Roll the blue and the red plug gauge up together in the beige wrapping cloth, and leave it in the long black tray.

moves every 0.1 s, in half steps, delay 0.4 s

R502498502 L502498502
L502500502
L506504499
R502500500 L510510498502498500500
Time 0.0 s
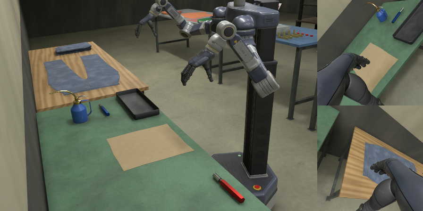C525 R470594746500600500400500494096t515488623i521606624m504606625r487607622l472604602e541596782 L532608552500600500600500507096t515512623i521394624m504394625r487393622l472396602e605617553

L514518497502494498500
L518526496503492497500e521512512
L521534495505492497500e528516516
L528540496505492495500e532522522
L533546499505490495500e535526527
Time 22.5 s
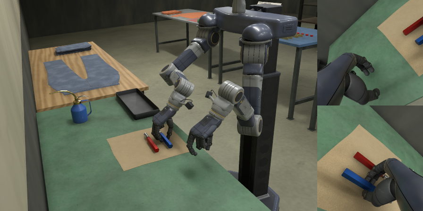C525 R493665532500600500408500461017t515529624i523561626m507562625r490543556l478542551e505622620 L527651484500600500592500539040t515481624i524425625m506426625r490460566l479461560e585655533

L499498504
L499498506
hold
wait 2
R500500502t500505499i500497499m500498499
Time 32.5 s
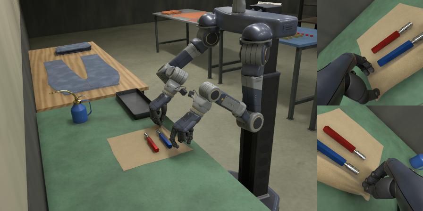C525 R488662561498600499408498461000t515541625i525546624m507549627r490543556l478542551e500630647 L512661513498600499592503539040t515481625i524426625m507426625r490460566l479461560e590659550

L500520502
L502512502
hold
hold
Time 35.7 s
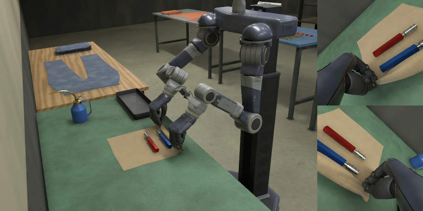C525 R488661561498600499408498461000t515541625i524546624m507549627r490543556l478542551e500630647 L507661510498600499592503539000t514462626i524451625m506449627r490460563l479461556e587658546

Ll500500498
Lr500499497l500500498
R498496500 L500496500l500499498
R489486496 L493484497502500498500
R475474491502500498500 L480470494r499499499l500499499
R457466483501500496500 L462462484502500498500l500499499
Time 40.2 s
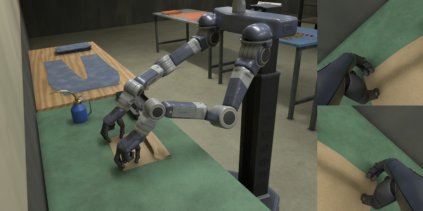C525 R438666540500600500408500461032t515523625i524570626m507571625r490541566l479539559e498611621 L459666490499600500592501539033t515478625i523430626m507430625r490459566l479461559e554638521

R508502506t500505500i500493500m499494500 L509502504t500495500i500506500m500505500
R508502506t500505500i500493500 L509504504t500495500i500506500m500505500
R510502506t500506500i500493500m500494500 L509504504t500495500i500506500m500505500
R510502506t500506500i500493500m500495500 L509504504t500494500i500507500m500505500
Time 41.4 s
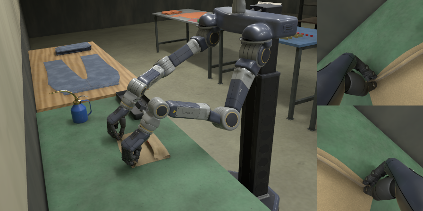C525 R442666541500600500408500461000t515539625i525551626m506552626r490541566l479539559e497613625 L462665492499600500592501539000t515462625i525449626m507447626r490459566l479461559e557641523

R508474506t502518493i497490496m499492496l501500497 L509476504t502482493i496509496m499508495r500500497l500500497
R508464506r500500497l501500497 L509464504t502481493i497510496m499509495
R510466506r500500497l500500497 L509466504r500500497l501500497
R505478505 L507478505r500500497
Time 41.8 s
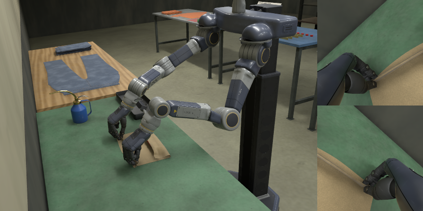C525 R443664542500600500408500461000t515540625i525551626m506551626r490541564l479539557e497614626 L463664492500600500592500539000t514461625i524450626m507449626r490459565l479461559e558641523

Rr500500497l500501498 Ll501499498
Rl500501498 Lr500500497l500500498
Rr500501497 Ll500500498
R503498503l500501498 Lr500499497l500500498
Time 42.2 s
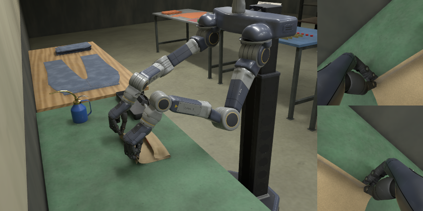C525 R444659542500600500408500461000t515540625i525551626m506551626r490540561l479539554e496613627 L465659493499600500592501539000t514461625i525452625m507449626r490460561l479461555e557640522

Rr500501498 Ll500499498
Rl500501499
Rr499501499l500501499 Lr499499498l500499499
Ll500499499
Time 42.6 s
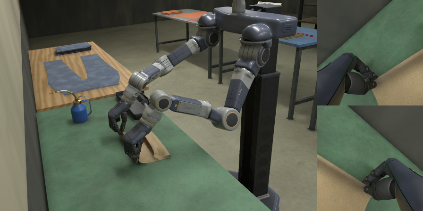C525 R444659542500600500408500461000t515540625i525551626m506551626r490541558l479540552e496612627 L465659492500600500592500539000t514461625i525452625m507449626r490460559l479460553e557640522

R503496503r499501499 L502496502r499499499
R510484506r500501499e495492505 L512486506r500498499
R521472512e491492512 L523472511e508500492
R539458520 L541458519
R557452526 L557450526
R571456533 L573454533
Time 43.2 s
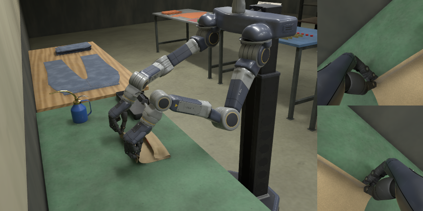C525 R445657543500600500408500461000t515540625i525551626m506551626r490543556l478542551e495612628 L466657493499600500592501539000t514461625i525452625m507449626r490457556l478459551e557640522

R583466539 L584466536
R587490540e499522533 L587490538500500498500
R587514538e505526530 L587512538
R577534534 L577532534
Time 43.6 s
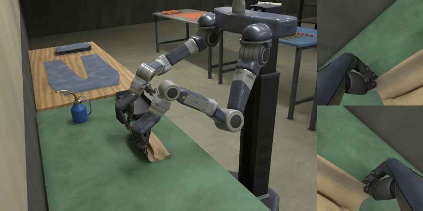C525 R458647548499600499408499461000t515540625i525551626m506551626r490543556l478542550e493614635 L479647499499600500592501539000t514461625i525452625m507449626r490457556l478459551e563643522

R564546529 L564546529
R550554523 L550554521
R537552518 L537552516
R525542513 L525542513
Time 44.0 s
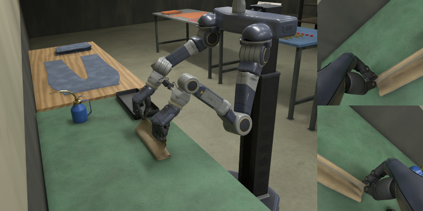C525 R474650555499600499408499461000t515540625i525551626m506551626r490543556l478542550e495620642 L495650505499600499592501539000t514461625i525452625m507449626r490457556l478459551e574652530

R518532508 L519530510
R512516506 L512516506
R505504503
hold
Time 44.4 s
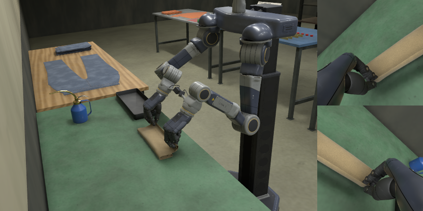C525 R483661559500600500408500461000t515540625i525551626m506551626r490543556l478542550e499628646 L503661509500600500592501539000t514461625i525452625m507449626r490457556l478459551e584657542

hold
Rt501517494i496491497 L502498502i497507497
R500496502t501506498i498501500m501502499r500499502l500499501 L502496502t501492497i499497500m500498498r500501502l500500501
R500494502t500485500i500519502m501515500r500498506l501499503e494492499 L502494502t501513500i502481503m500486500r500502505l501502505
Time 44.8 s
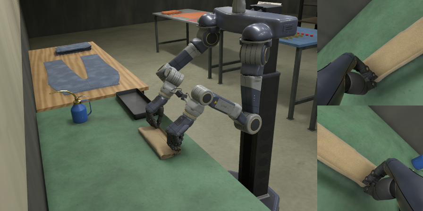C525 R484663559500600500408500461000t515540625i525551626m506551626r490543556l478542550e500629646 L505663510500600500592500539000t514461625i525452625m507449626r490457556l478459551e586658544

R502494502t500471500i500529500m500527501l501498507 L500494502t501527500i501469502m500467501r500504507
R500490502t500473500i501528499m500529500l500499505 L498490500t501528500i500467499m499472500r500502507l501502507
R496486501t500481499i499516498m500518499r500500502 L496486499t500519499i498481498m499482499
R493480497t500492499i499507499m500508499r500500502l500500502 L493482497i498490498r500499503l500500503
R491478496r500500502 L491478498i499497499r500500502
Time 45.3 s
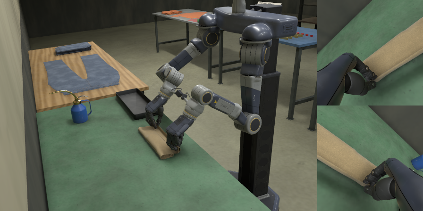C525 R484663559500600500408500461011t515534625i525561627m507560625r490541560l478541553e499628646 L505663509500600500592500539009t515466625i525443627m507440626r490458559l479460554e586658543

R484476493t500499500r500500502 L485476495t500501500r500500501
R475478491r500500502l501500501 L475478491
R469484489 L469482489
R466490487l500500501 L466488487
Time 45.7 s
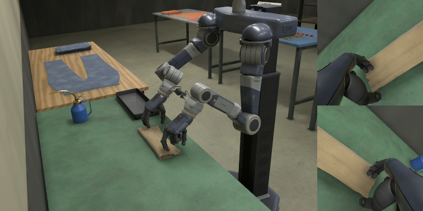C525 R482659559500600500408500461058t515510624i524583626m507584625r490541563l478540558e498626645 L503660509500600500592500539059t515490625i524416626m506416626r490460565l479461559e583657540

R466494487r500499501 L466496485
R469502489e494486491 L468502487
R480514492 L480514492
R491526498 L491524498
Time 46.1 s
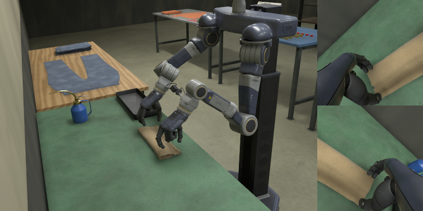C525 R476656556500600500408500461059t515509624i524584626m506584625r490541565l479540559e496623643 L497655507500600500592500539060t515491625i524416625m506416626r490460566l479461560e577654534

R498530502 L500528502
R500526502 L503528503
R500524502 L502524502
R502522502 L500520502
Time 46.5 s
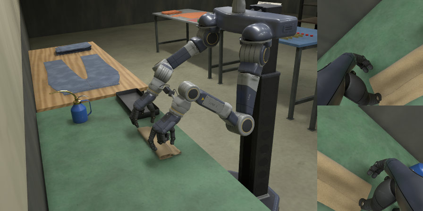C525 R470659553500600500408500461059t515509624i524584626m506584625r490540566l478540559e496622642 L491658504500600500592500539060t515491625i524416625m506416626r490460566l479461560e575653532

R502516502 L500516502
R500510502 L500510502
L502504502
hold
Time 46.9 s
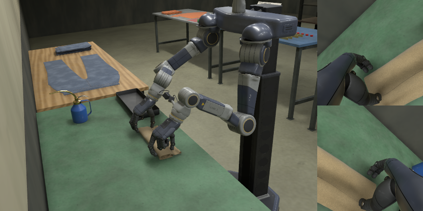C525 R470664553500600500408500461059t515509624i524584626m506584625r490540566l478540559e498625642 L491664504500600500592500539060t515491625i524416625m506416626r490460566l479461560e578654535

hold
hold
hold
Rt500504500i500496500m500496500 Lt500496500i500504500m500504500
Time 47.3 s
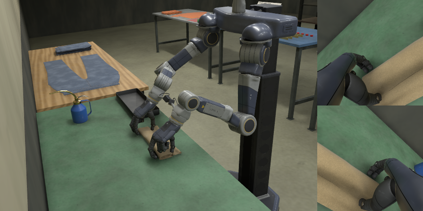C525 R470666553500600500408500461059t515509624i524584626m506584625r490540566l478540559e498626642 L491666504500600500592500539060t515491625i524416625m506416626r490460566l479461560e578654536

Rt500505500i500495500m500495500 Lt500495500i500505500m500505500
Rt500505500i500495500m500495500 Li500505500m500505500
Rt500505500i500495500m500495500 Lt500496500i500505500m500505500
Rt500504500i500495500m500495500 Lt500496500i500505500m500505500
Rt500504500i500494500m500495500 Lt500496500i500505500m500505500
Rt500504500i500494500m500495500 Lt500496500i500505500m500506500
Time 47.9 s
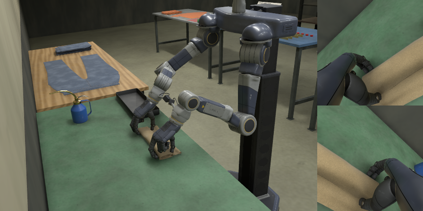C525 R470666553500600500408500461053t515512624i524580626m506580625r490540566l478540559e498626642 L492666504500600500592500539054t515488625i524420625m506420626r490460566l479461560e578654536

Rt500505500i500494500m500495500 Lt500495500i500505500m500505500
Rt500505500i500494500m500495500 Lt500495500i500505500m500506500
Rt500505500i500494500m500495500 Lt500495500i500505500m500506500
Rt500505500i500494500m500495500 Lt500495500i500505500m500506500
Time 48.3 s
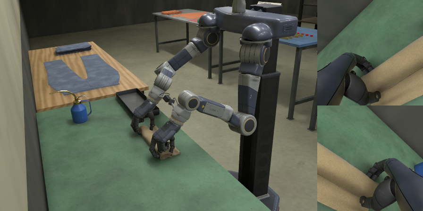C525 R470666553500600500408500461043t515515624i524573626m506574625r490540566l478540559e498626642 L492666504500600500592500539045t515486625i524426625m506426626r490460566l479461560e578654536

Rt500505500i500494500m500495500 Lt500494500i500505500m500506500
Rt500506500i500494500m500495500 Lt500494500i500505500m500506500
Rt500506500i500494500m500495500 Lt500493500i500505500m500506500
Rt500506500i500493500m500495500 Lt500493500i500505500m500506500
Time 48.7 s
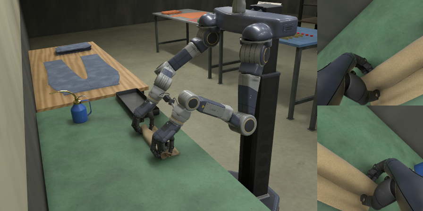C525 R470666553500600500408500461032t515520625i524566626m506568625r490540566l478540559e498626642 L492665504500600500592500539035t515482625i524432625m506433626r490460566l479461560e578654536

Rt500507500i500493500m500495500 Lt500493500i500506500m500506500
Rt500507499i499493499m500495500 Lt500492500i500506500m500506500
Rt500507500i499492499m500495500 Lt500492499i500506499m500506499
R500502502t500507500i500493499m500495500 Lt500492499i500507499m500506499
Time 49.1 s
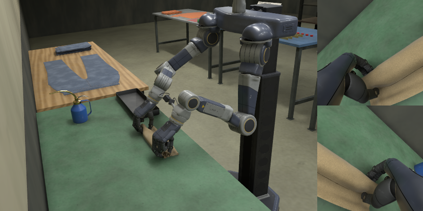C525 R470665553500600500408500461019t515525625i524558626m506561625r490540566l478540559e498626642 L492665504500600500592500539021t515476625i524439626m506441626r490460566l479461560e578654536

Rt500507500m500495500 Lt500491499m500506499
Rt500502499m500494500 Lt500497499i499506500m500506499
Rm500494500 Li499506499
Rt500511497i498495498m500497498 Li499507498
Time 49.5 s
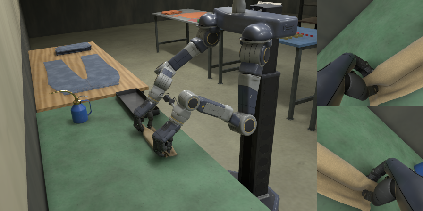C525 R470665553500600500408500461007t515530625i525552626m506554626r490540566l478540559e498626642 L491665504500600500592500539010t515471625i524445626m506447626r490460566l479461560e578654536

Rt501523493i496490496m499494495r500501498l501500498 Lt501484496i498507497m499506496r500500499l500500499
Rt503533488i494486494m498490493r500500497 Lt503472491i497510495m499511493r500500497l500500497
Rt504535486i494485493m498488493r500500497l501500497 Lt504465486i495514493m498514491l501500497
Rr500500497 Lr500500497
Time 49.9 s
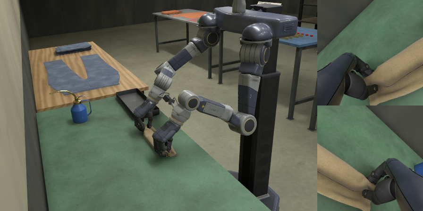C525 R470665553500600500408500461004t515530625i525549625m507549626r490540566l478540559e498625642 L491665504500600500592500539007t515471625i524448626m506450626r490460566l479461560e578654536

Ri493486493m501489493r500500497l500500498 Lr500500497l501499497
R501502504i494484492m498488493r500500497l500500498
R501490504t503534485r500500497l500501498 L502488500t503468486r500500497l500500498
R499476504r500501497l500501498 L502472500r500500497l500500498
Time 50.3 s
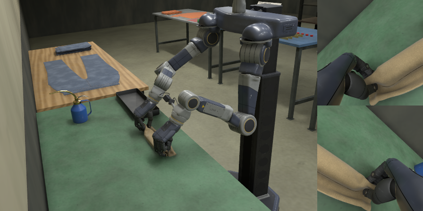C525 R470665553500600500408500461000t515534625i524549625m507549624r490540563l479540556e498626642 L491665504500600500592500539002t516467625i520449625m507451625r490460563l479461557e578654536

R498458502i493483492l500501498e487478497 L500456498l500500498e486488474
R501448504r500501498l500501498 L502448500m497515491r500499498l500499498
R503454503l500501498 L504452499i501515493
R503466503r500501498 L502462500r500499499l500499499
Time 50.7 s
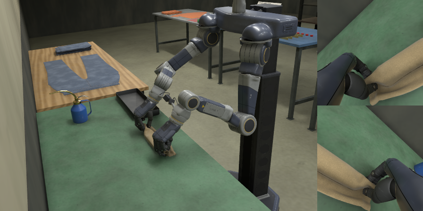C525 R470663553500600500408500461000t515535625i525550626m505549624r490540559l479541554e498625642 L491663504500600500592500539002t516467624i519449625m507451625r490460559l479460554e577654535

R501480504 L502476500r499499499l500499499
Rr499501499 Li502514494m498514492
Rr499502499 Lr500499499
Lt502467486r500499499
